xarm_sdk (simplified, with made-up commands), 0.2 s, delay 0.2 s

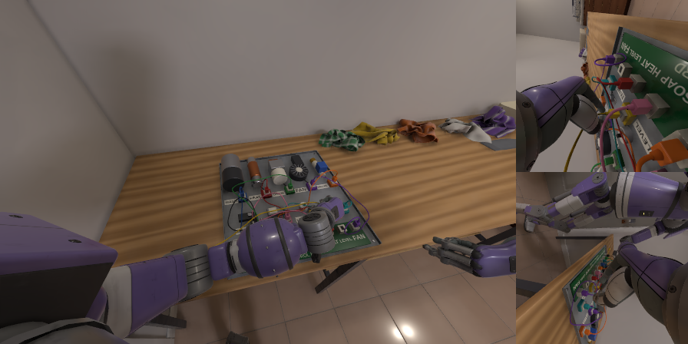R 401 -345 981, 55 53 -64, -69 72 1, 13, tips 15 27 125, 15 67 126, 6 43 74, -10 40 66. L 482 -76 908, 65 34 -68, -52 85 -7, 7, tips 15 -31 124, 15 -63 125, 7 -43 74, -10 -40 66. Base. Head 18 46. Camera 106 25 1415, 66 21 -72, 31 -95 0
right.set_servo_cartesian([401.3, -344.9, 981.1, 179.3, 49.8, -136.7])
right.set_gripper_position(114)
right.move_thumb(14.8, 27.3, 124.5)
right.move_index(14.9, 66.9, 125.6)
right.move_middle(6.4, 43.4, 74.5)
right.move_ring(-10.2, 40.3, 65.9)
left.set_servo_cartesian([482.3, -75.7, 907.5, -174.0, 46.7, -144.2])
left.set_gripper_position(65)
left.move_thumb(15.0, -30.7, 124.2)
left.move_index(15.4, -62.7, 125.2)
left.move_middle(6.6, -43.5, 74.2)
left.move_ring(-9.7, -39.9, 65.6)
base.move(0.0, 0.0, 0.0)
head.move(17.8, 45.8)

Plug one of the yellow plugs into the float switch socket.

right.set_servo_cartesian([401.1, -345.0, 981.0, 179.3, 49.8, -136.7])
right.set_gripper_position(117)
right.move_thumb(14.9, 26.7, 124.5)
right.move_index(14.8, 67.3, 125.4)
right.move_middle(6.3, 44.1, 73.8)
right.move_ring(-10.2, 40.2, 65.8)
left.set_servo_cartesian([482.3, -75.7, 907.3, -174.1, 46.6, -144.3])
left.set_gripper_position(1)
left.move_thumb(15.1, -37.1, 124.2)
left.move_index(16.0, -56.3, 125.2)
left.move_middle(6.5, -43.7, 73.6)
left.move_ring(-9.8, -40.0, 65.4)
base.move(-0.1, 0.0, 0.0)
head.move(17.6, 45.8)
